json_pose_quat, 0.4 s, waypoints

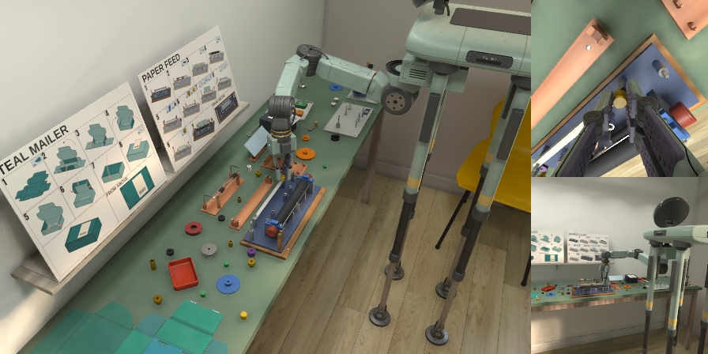R 510 387 861, -9 9 -99, -71 -70 0, 15. Base. Camera 16 1574 1826, 34 -72 -61, -91 -42 0
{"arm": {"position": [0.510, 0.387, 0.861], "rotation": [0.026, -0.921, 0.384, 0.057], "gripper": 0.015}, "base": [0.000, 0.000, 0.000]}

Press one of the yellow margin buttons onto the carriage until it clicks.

{"arm": {"position": [0.510, 0.387, 0.848], "gripper": 0.000}}
